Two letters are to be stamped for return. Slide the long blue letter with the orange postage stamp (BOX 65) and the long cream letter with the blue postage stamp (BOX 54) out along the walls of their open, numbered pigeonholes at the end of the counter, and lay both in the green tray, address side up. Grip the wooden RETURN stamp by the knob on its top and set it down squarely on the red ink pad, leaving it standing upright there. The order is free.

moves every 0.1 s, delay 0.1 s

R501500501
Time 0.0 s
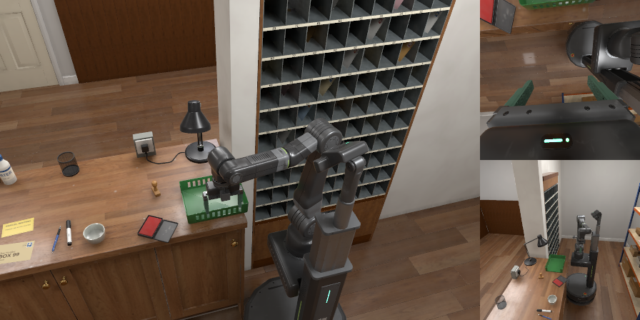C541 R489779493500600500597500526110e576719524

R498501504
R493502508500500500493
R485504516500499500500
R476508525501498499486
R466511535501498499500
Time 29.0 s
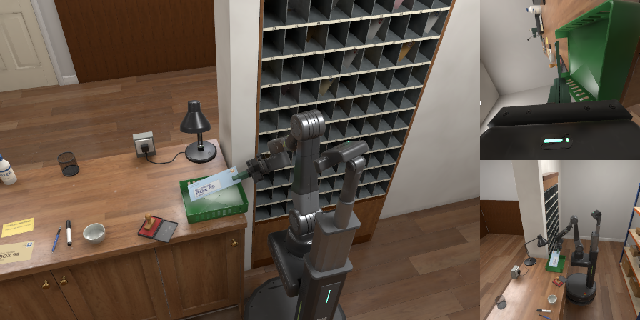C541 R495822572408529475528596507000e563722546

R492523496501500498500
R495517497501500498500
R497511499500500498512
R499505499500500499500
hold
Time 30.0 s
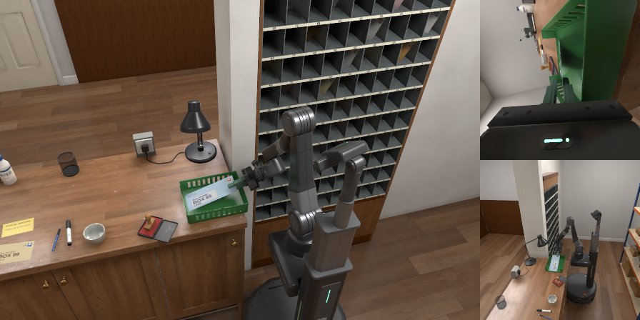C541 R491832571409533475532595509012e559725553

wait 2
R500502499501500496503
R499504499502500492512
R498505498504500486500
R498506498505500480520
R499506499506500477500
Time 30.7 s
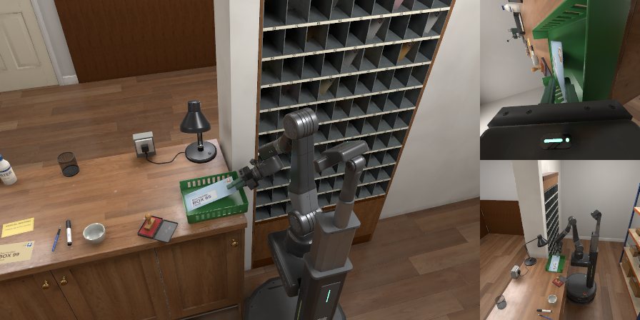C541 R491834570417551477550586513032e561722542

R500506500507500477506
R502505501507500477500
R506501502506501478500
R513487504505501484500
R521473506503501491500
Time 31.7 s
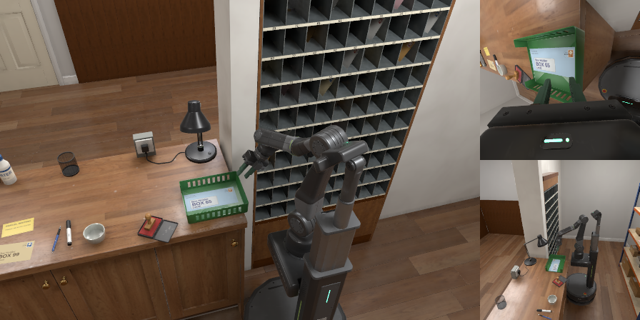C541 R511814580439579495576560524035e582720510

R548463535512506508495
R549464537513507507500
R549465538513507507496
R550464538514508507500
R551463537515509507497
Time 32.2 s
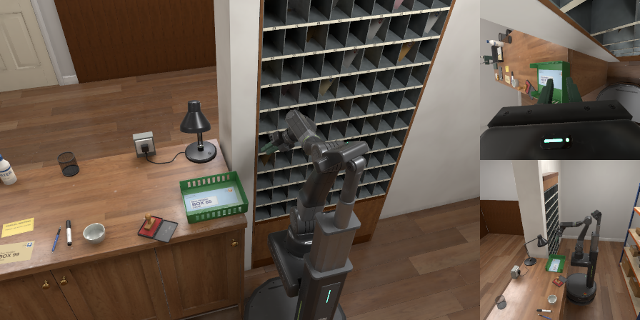C541 R537794599429568521571564529026e576722499

R552461533517511506500
R553459530518513505497
R554456526520515504500
R555455524522517503496
R556453522524520503500
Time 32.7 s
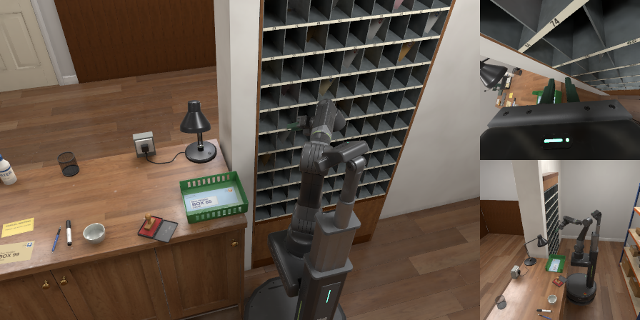C541 R566772614434548558573560534016e564723497

R556452520524521502500
R557453520524522502500
R557455521524521502500
R552464524522519502500
R543473526518517502500
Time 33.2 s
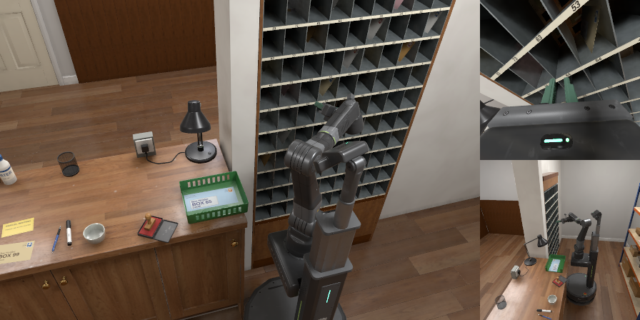C541 R595748625462513591583549528016e557723501

R530484522513512502500
R518491514508508501500
R509497507
hold
hold
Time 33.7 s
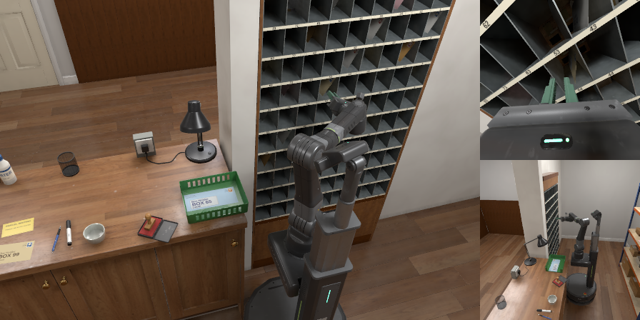C541 R605743631474500596585547523016e559721506

hold
hold
hold
R498500501
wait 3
R500504504
R502509510500500501500
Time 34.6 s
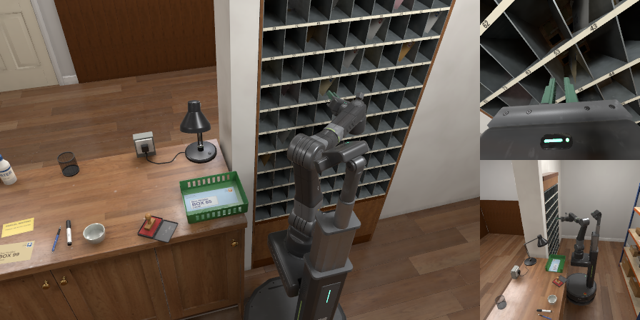C541 R604744632474500596585547523016e560721506

R505517519
R507523526500500501500
R506523531500500502500
R503520533
R498512532
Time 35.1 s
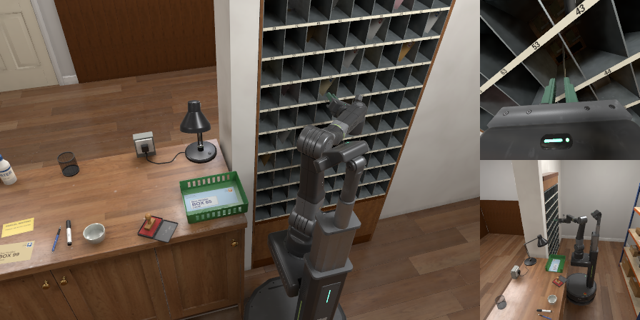C541 R607754646474500596584549523016e571719518

R494506531
R491501530
R491500529
R493499523
R495499516
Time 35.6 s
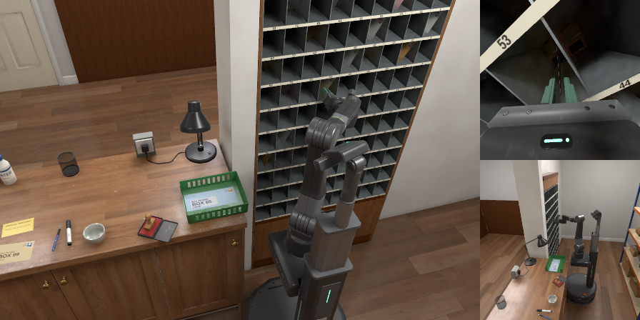C541 R604756662473500596584549523016e577719528

R497500507
hold
R499499499
R499499499500500500484
hold
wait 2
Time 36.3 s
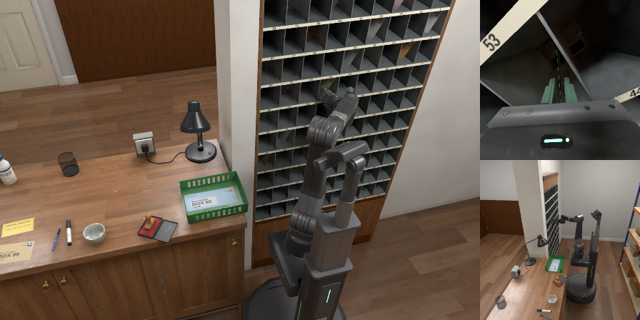C541 R603756664474500596584549523016e577720530

hold
hold
R500500499
R501499493
R503499485
R507499472
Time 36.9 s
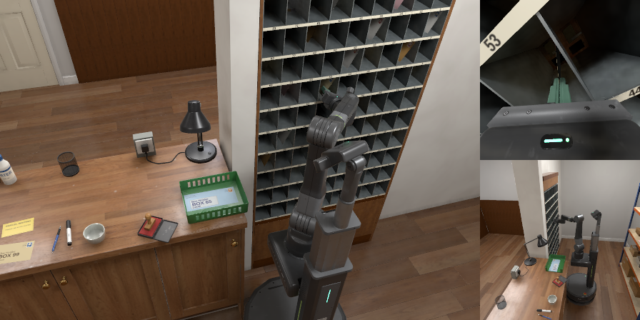C541 R604756662474500596584549523000e577719527

R510500460
R512499451
R513499447
R514499446
R514499447
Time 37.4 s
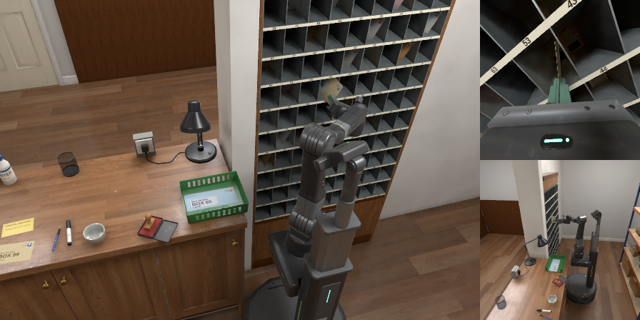C541 R610755638474500596584549523000e566720515

R514499447
R513500446
R513500446
R514499448
R514500451
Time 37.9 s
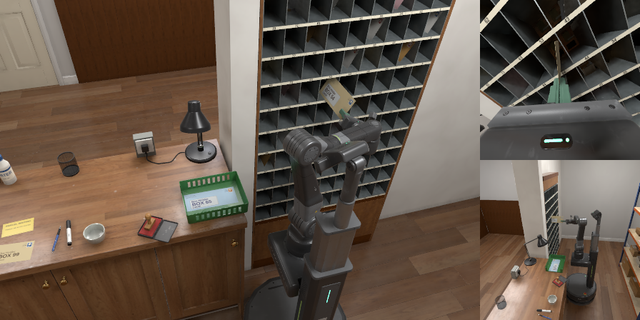C541 R617755609474500596584549523000e553722513

R512500456
R508499468
R505499481
R502500492
R501500498
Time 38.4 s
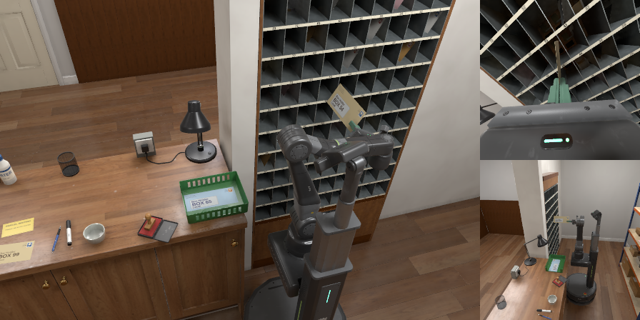C541 R622755591474500597584549523000e551722518

hold
hold
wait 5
R495502497499499501500
R489506492497497501500
R479512486495493502500
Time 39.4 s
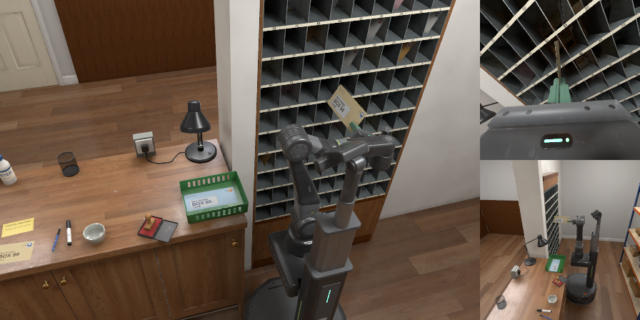C541 R621756590473500596583550524000e550722518

R469518480493490503500
R456525478490486504500
R446530479487482505500
R440532483485479505500
R438533487484478505500
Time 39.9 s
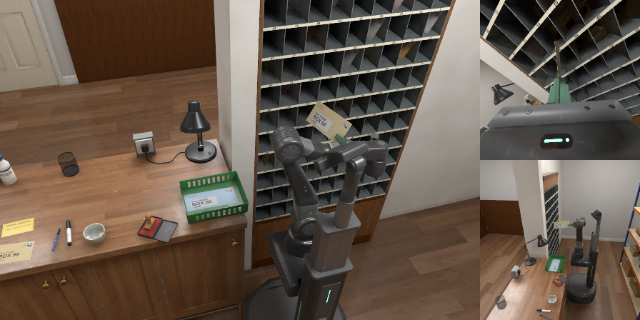C541 R600768580450514586573561533000e542724515

R436532490484478505500
R436531492484478505500
R437530493485478506500
R438529493485479506500
R440528494485480505500
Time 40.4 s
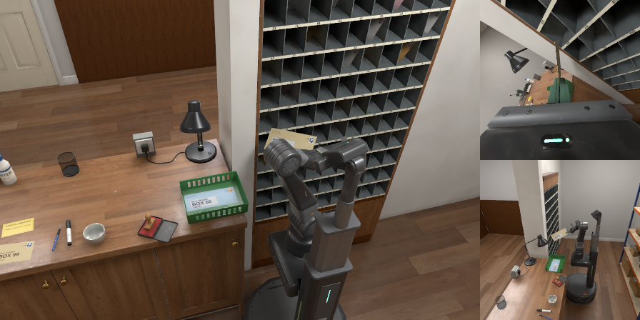C541 R566784575420527553551577538000e543727497

R442526494486480505500
R444525494486481505500
R444525493486482505500
R443524492486483504500
R443524491485484502500
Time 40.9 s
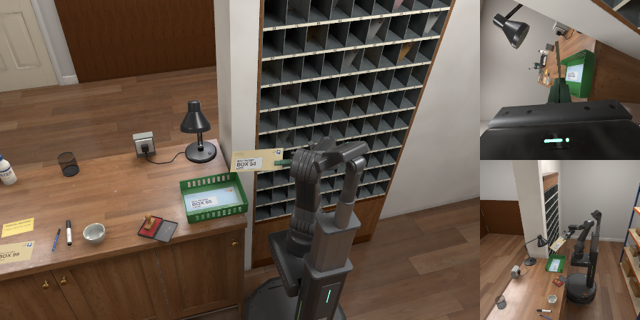C541 R536798571405527515531590530000e567723495

R442525490485485500500
R442527489485486499500
R447527489486487499500
R456526490488489498500
R468522492491493498500
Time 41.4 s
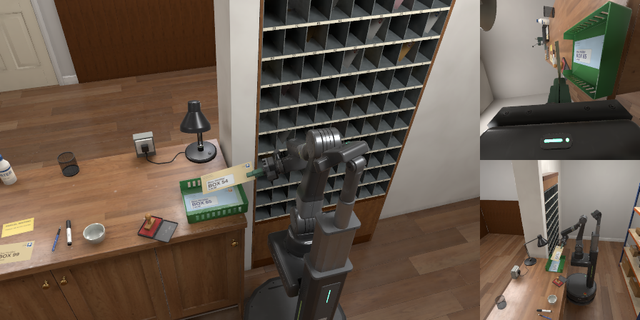C541 R507812566405527483525596513000e573719524

R480515494494496498500
R490508497497497499500
R496504498
hold
hold
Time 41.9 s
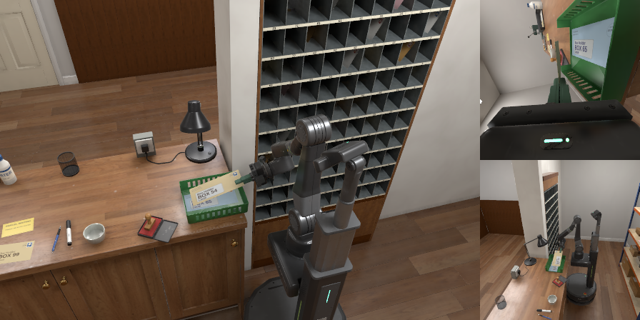C541 R499818563407528474527596507000e569720533

hold
hold
hold
R501499500
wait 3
R499503500
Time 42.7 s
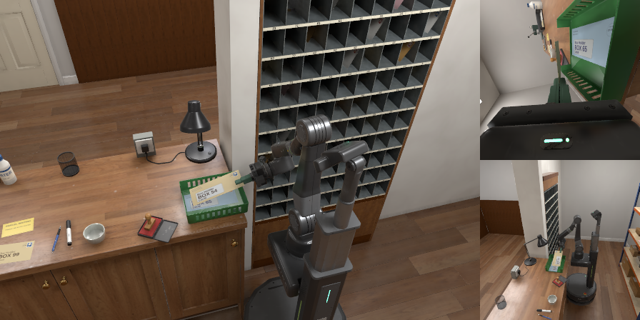C541 R499817563407528475527596507000e569720533

R497508499
R493516498500500498500
R491522497501500497500
R491524497
R492523498501500498500
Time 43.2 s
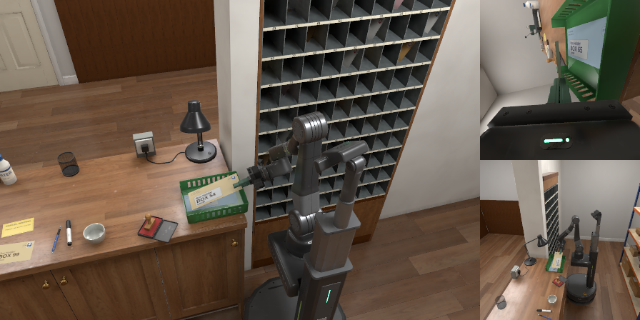C541 R496825562408530475529595508000e564722542

R494518499
R497511499500500499512
R499505499
R500501499500500499500
R501500499
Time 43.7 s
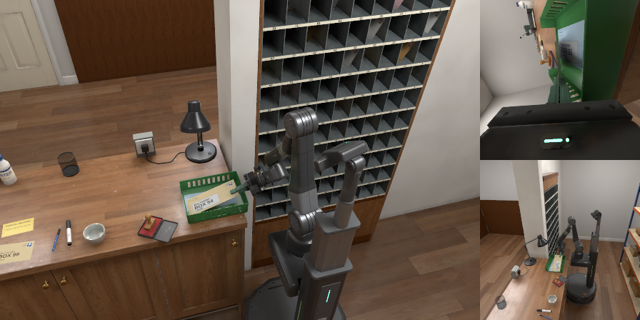C541 R494832562409532475531595508000e560723549

hold
hold
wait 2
R500501500501500497503
R499502500502500493511
R498504499504500487500
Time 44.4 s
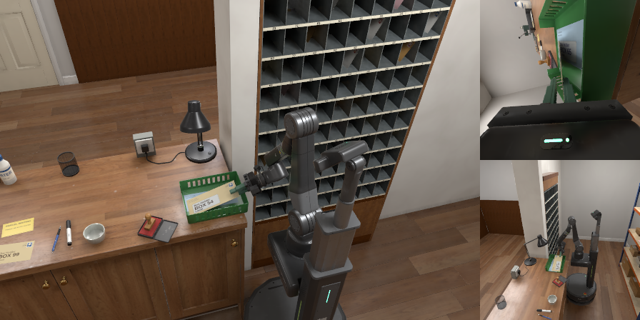C541 R494832562410536475535593509012e561722545

R498506498505500482518
R498506498506500480500
R499506499506500479507
R501505501506500478500
R504502502506501479503
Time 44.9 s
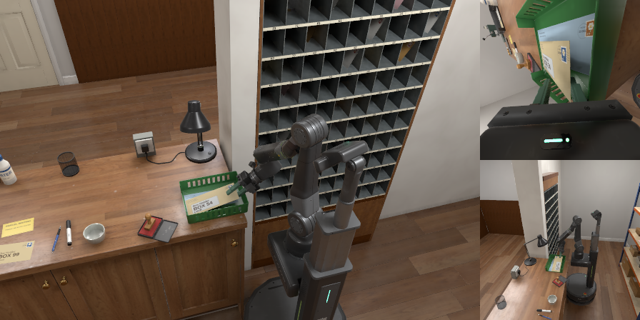C541 R493836561428566479564575518037e568720528

R509494503505501483500
R515484504504501487500
R519474505502500492500
R520466506501500496519
R515458505501500497500
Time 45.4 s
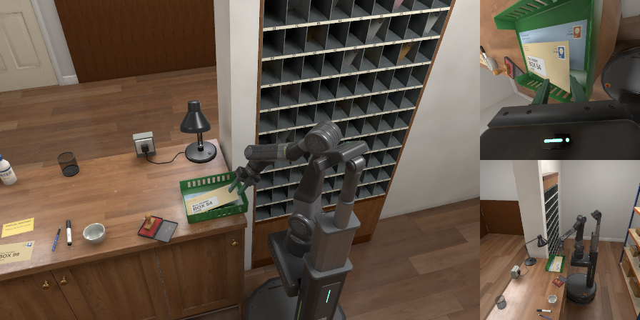C541 R499828563446583485580556522050e581720516

R509453502501500497516
R504455500501500497500
R502460501500500496505
R501470501500500497500
R501482501
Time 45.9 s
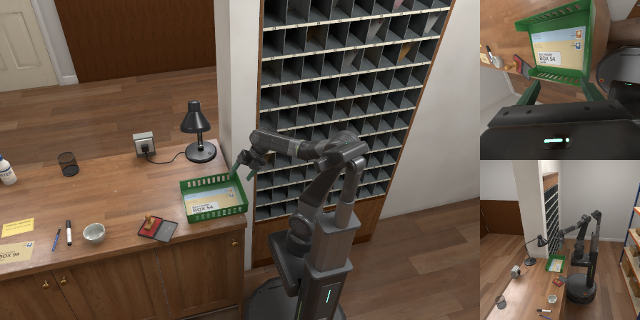C541 R503805565451586487583551522080e592722508

R500492500
hold
hold
hold
hold
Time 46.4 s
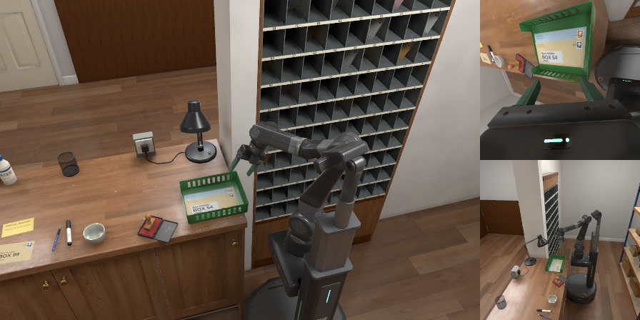C541 R503802564451586487583550523080e592722508

hold
hold
hold
hold
hold
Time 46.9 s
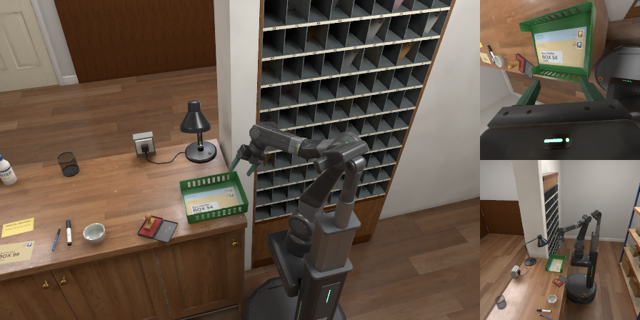C541 R503802564451586487583550523080e592722508

done
